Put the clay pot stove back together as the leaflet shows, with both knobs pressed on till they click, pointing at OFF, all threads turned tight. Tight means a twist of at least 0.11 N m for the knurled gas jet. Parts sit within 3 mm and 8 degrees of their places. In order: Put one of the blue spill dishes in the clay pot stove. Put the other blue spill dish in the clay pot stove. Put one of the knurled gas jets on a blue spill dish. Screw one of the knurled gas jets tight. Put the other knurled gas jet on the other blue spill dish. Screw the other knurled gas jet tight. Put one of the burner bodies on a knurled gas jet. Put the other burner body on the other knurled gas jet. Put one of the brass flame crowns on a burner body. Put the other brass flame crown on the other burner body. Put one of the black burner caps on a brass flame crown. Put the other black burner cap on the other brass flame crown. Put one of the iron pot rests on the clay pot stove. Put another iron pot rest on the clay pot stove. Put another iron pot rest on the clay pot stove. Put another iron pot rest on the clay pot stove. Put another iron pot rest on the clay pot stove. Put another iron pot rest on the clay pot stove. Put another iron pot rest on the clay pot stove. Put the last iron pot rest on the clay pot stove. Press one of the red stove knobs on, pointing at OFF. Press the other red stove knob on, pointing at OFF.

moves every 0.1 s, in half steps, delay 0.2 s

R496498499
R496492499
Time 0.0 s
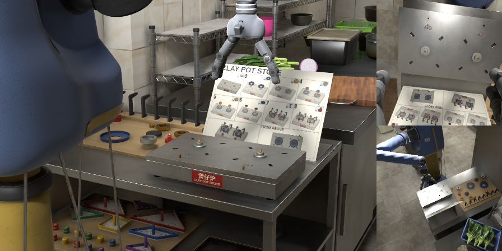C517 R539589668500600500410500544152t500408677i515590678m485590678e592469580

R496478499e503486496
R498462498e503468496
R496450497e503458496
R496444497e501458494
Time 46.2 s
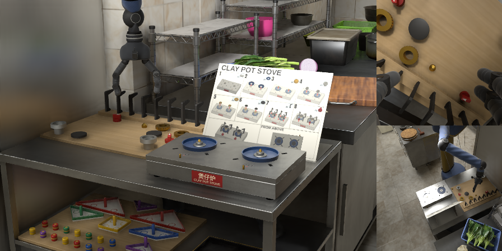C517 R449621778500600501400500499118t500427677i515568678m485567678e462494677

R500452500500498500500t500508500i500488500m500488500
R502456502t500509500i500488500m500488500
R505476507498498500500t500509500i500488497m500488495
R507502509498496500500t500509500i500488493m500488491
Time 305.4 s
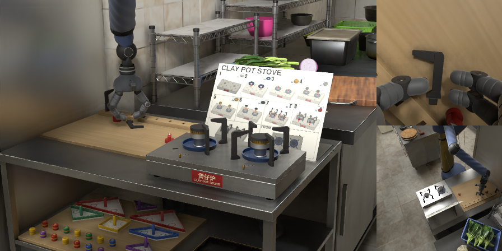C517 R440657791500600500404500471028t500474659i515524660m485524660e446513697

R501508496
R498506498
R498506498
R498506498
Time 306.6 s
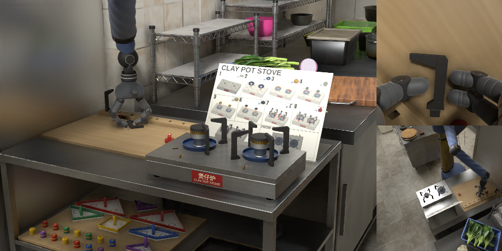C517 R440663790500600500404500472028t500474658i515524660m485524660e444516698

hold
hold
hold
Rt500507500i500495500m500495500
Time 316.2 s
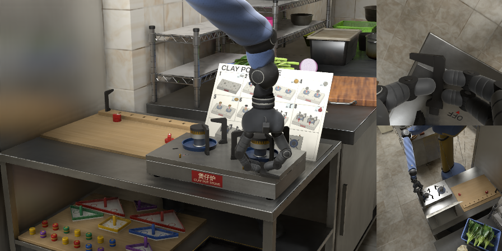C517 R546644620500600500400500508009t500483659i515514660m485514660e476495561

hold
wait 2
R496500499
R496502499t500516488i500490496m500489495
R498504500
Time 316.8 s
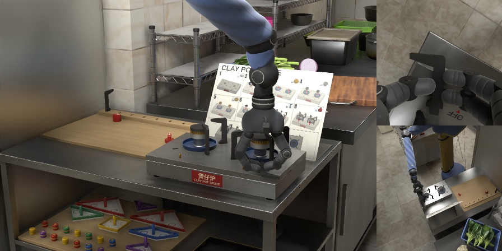C517 R546645620500600500400500508009t500483659i515514660m485514660e476495562

R498504500
R498502500
R496502499
R496502499
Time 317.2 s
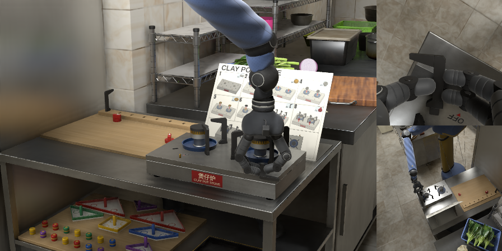C517 R546647620500600500400500508008t500483659i515514661m485515660e476495563

R498494500
R498492500
hold
hold
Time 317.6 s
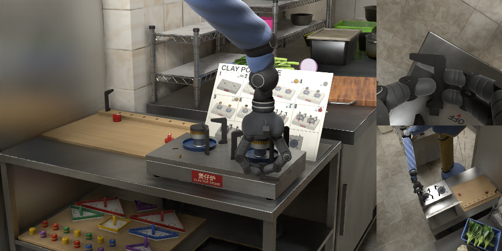C517 R546647620500600500400500508008t500484658i515515661m485515660e476495563

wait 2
R496496499t500513491i500491495m500490495
Rt500505497i500496498m500496498
Rt500499500i500501500m500501500
Rt500498500i500502500m500502500
Rt500497499i500504500m500504500
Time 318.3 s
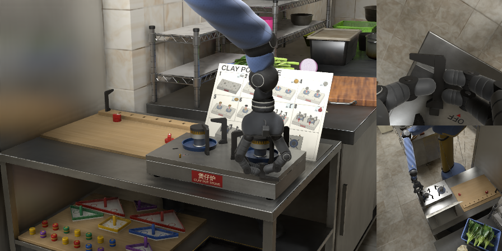C517 R546647620500600500400500508009t500483659i515514661m485514660e476495563

Rt500494500i500507500m500506500
Rt500492500i500509500m500509500
Rm500507500
Ri500504499
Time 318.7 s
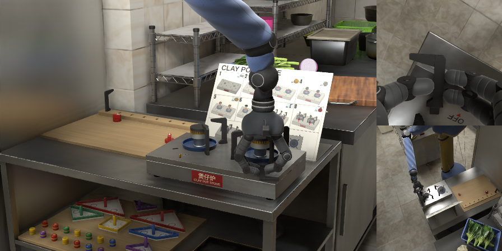C517 R546646620500600500400500508018t500479658i515519661m485519660e476495563

hold
hold
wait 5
R496482499
R496468499
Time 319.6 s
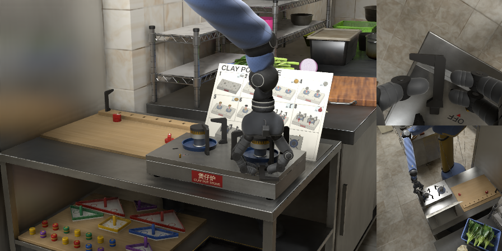C517 R546647620500600500400500508028t500474658i515525660m485525660e476495563

R498468500
R498476500
R496486499
hold
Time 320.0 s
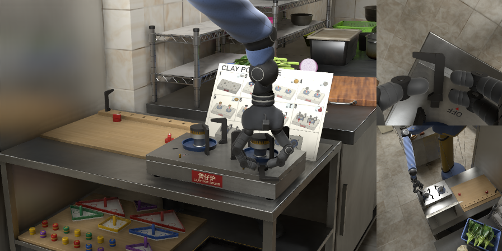C517 R546641620500600500400500508028t500474658i515525660m485525660e475493560

hold
hold
R498476500
R498454500
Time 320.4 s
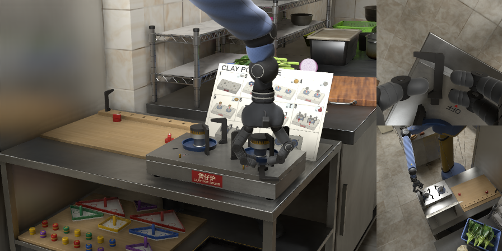C517 R546641620500600500400500508028t500474658i515525660m485525660e475493560

R496426497e494490485
R496408499e493486483
R496404501e494484487
R496410497e495482491
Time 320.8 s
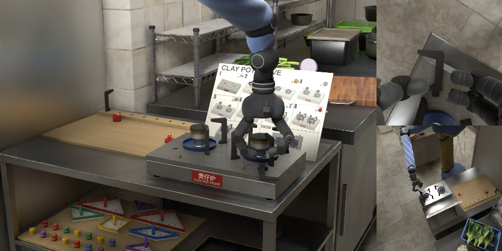C517 R546626620501600500400501508028t500474658i515525660m485525660e473489553

R498422489e495486491
R498434477e494482489
R495454469500500502500e495474493
R494472461e495466495
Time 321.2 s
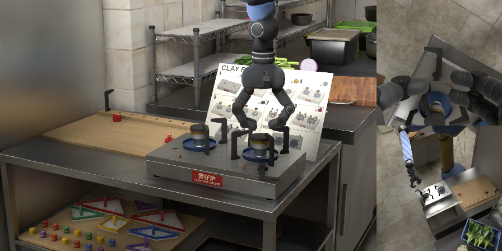C517 R546610618501600500400501508028t500474658i515525660m485525660e470484547

R495482467e496476497
R494490475e500490502
R496494487
hold
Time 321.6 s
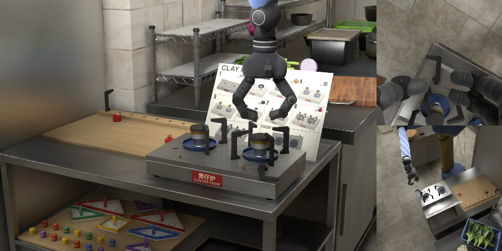C517 R545606610500600500400500508028t500474658i515525660m485525660e468478543

hold
R498498502t500498503i500502503m500502503
Rt500487512i500516513m500516513
Rt500464520i500540520m500540520
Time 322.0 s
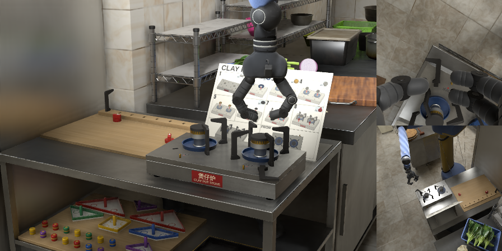C517 R545605610500600500400500508028t500474658i515525660m485525660e467478543

Rt500447516i500551516m500551515
Rt500449506i500545506m500545506
hold
Rt500485497i500515497m500515497
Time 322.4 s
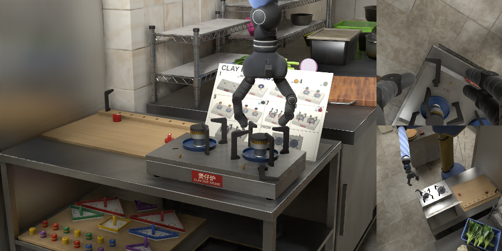C517 R545606610500600500400500508115t500431680i515569681m485568681e467478543

hold
hold
Rt500508500i500492500m500492500
Rt500512500i500488500m500488500
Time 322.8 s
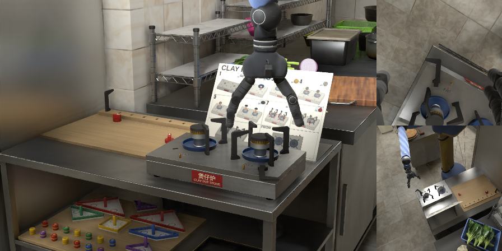C517 R545606610500600500400500508152t500408677i515590678m485589678e467478543

Rt500512500i500489500m500488500
Rt500509499i500490499m500490499
Rt500507500i500489500m500489500
Rt500506500i500489500m500489500
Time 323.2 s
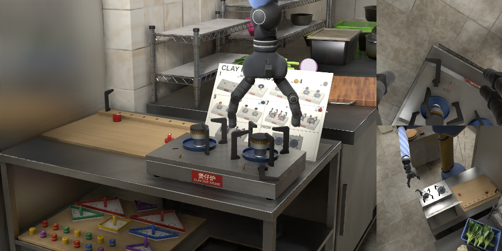C517 R545606610500600500400500508131t500422677i515576678m485575678e467478543

Rt500506500i500488500m500488500
Rt500507500i500489500m500488500
Rt500508500i500489500m500488500
Rt500508500i500488500m500488500
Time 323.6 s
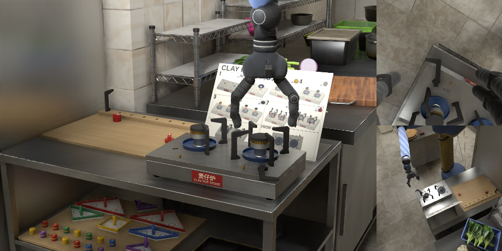C517 R545606610500600500400500508109t500430677i515562678m485561678e467478543

Rt500509500i500488500m500488500
Rt500509500i500488500m500488500
Rt500509500i500488500m500488500
Rt500509500i500488500m500488500
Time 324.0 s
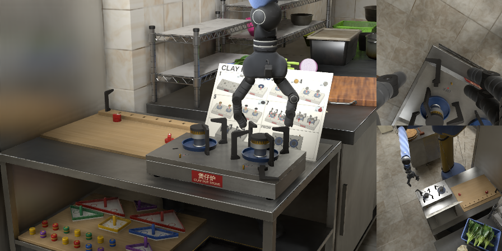C517 R545606610500600500400500508088t500439677i515550678m485549678e467478543

Rt500509500i500488500m500488500
Rt500511500i500488500m500488500
Rt500512500i500489500m500494500
Rt500512500i500494500m500495500
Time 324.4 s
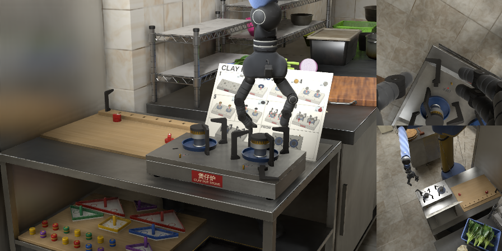C517 R545606610500600500400500508060t500451677i515534678m485533678e467478543

Rt500512500i500496500m500496500
Rt500513500
Rt500503499i500497499m500497499
Rt500508497i500493498m500493498
